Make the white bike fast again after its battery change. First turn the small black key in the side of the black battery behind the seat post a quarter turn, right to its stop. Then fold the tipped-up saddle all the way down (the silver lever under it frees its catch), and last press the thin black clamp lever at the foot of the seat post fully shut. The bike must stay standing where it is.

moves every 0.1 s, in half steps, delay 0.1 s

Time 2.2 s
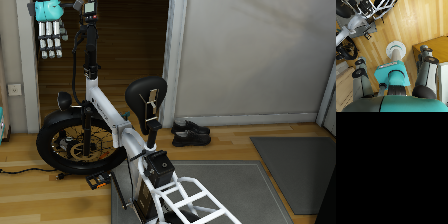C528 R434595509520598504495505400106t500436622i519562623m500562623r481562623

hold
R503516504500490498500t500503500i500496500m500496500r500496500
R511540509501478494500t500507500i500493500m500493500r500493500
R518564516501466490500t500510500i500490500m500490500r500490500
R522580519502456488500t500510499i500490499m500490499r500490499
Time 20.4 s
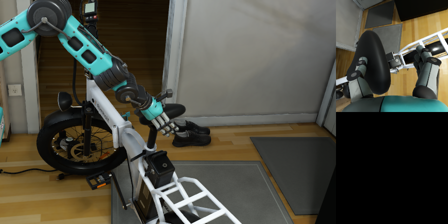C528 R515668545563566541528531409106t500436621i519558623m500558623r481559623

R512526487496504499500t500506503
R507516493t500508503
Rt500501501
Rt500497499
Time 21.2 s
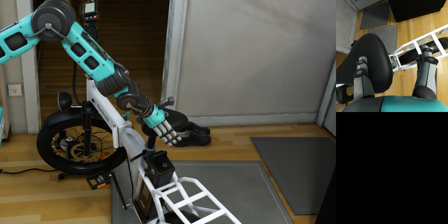C528 R517672543564567538526528408106t500436622i519563623m500563623r481563624

R450482477508506503500
R424494476513510506500
R408516482519512509500
R403538489523514509500
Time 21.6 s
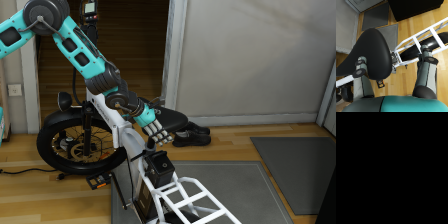C528 R504671539564566540520536409106t500436622i519563623m500563623r481563624

R408558496523516509500
R425578506523514509500
R445594517521512509500
R463604521519512509500
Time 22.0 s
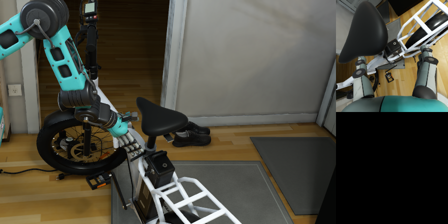C528 R486685539564563544507552415106t500436622i519563623m500563623r481563624

R475608525517512506500
R485610526515510506500
R490608527515508506500
R492600527513508506500
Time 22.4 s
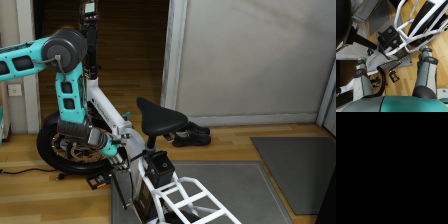C528 R481709544565561546497562422106t500436622i519563623m500563623r481563624

R493588523512508504500
R495574520510506503500
R496562516508506503500
R496546514506504503500
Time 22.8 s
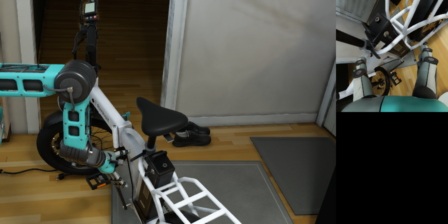C528 R480727549565559548491568428106t500436622i519563623m500563623r481563624

R497532508
R499516504502502500500
hold
hold
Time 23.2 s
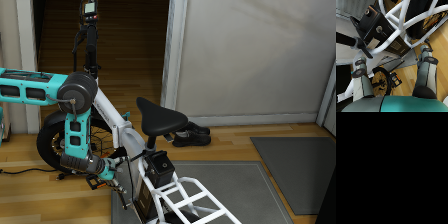C528 R480733551566558548489570430106t500436622i519563623m500563623r481563624

hold
hold
R509508505
R519518510
R524524515
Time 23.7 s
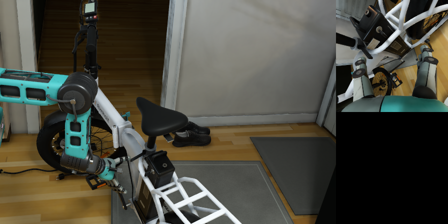C528 R481734551566558548489570430106t500436622i519563623m500563623r481563624

R526526517498500498500
R522524521
R515518524500502498500
R495508524500504500500
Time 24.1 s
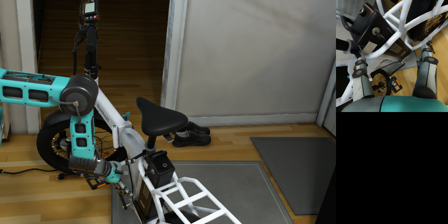C528 R486739556566558548490570429106t500436622i519563623m500563623r481563624

R477496525500504500500
R472488529500504500500
R473488535500506500500
R479488538500506500500
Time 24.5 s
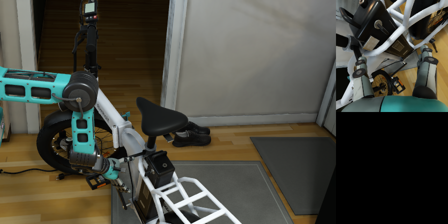C528 R482738561568557546488570430106t500437622i519563623m500563623r481563624

R485486540500506500500t500497499
R493486541500506500500t500496498
R499488542498506500500
R505488539498504500500t500494497
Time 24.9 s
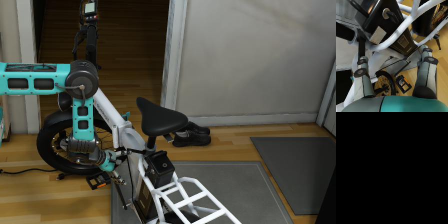C528 R479735569570557543484571431106t500440624i519563623m500563623r481563624

R511490538498504500500t500492497
R516490532498504500500t500490496
R517492526498504500500t500489495
R514494518t500487494
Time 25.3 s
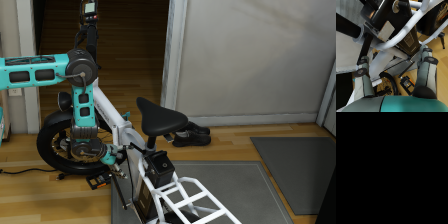C528 R481734575572557540482571432106t500442625i519563623m500563623r481563624

hold
Rt500499500
R500500498500500502500t500504502
hold
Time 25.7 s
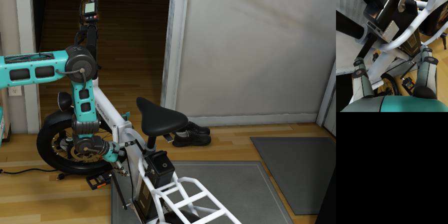C528 R482733577572557540481571432106t500431620i519563623m500563623r481563624

hold
R486492486
R468482470
R457474458
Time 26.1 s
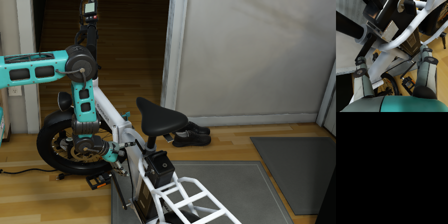C528 R480732575571558540481571432106t500436622i519563623m500563623r481563624

R452472453
R451472455
R457474460
R466478467
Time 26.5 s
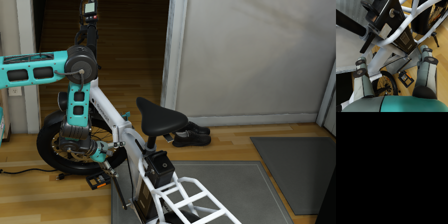C528 R469726565572558539481570432106t500436622i519563623m500563623r481563624

R473482474
R486490486
hold
hold
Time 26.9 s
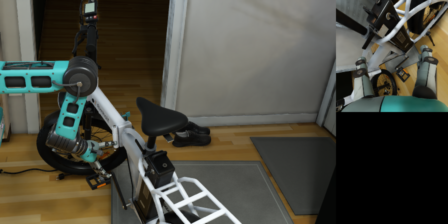C528 R464723560571558539480570431106t500436622i519563623m500563623r481563624

hold
hold
hold
hold
